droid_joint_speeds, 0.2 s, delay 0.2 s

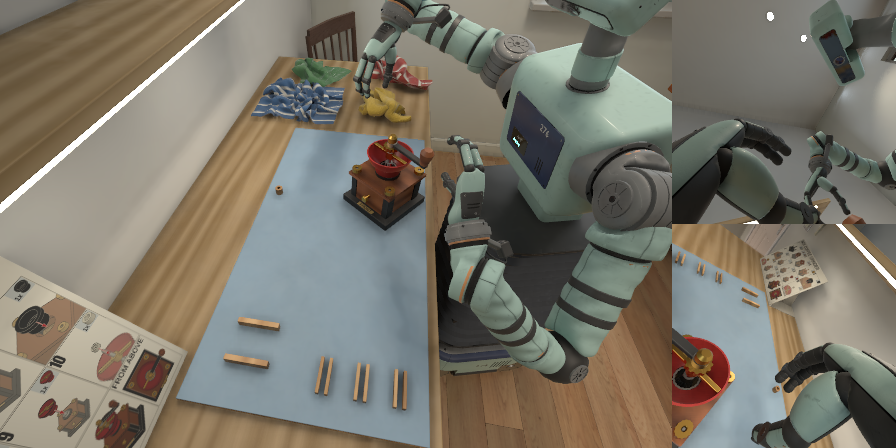R joints 100 66 -43 119 123 -106 79, 452 -100 265, 0 0 -100, 84 55 0, 45, tips 13 11 105, 20 68 105, 5 68 106. L joints 22 29 11 130 153 -59 -38, 364 138 252, 8 -99 -10, 3 10 -99, 54, tips 13 -6 105, 20 -73 105, 5 -73 106. Torso joints 181. Camera 598 555 594, -6 -65 -76, -100 9 0

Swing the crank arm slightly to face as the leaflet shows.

done
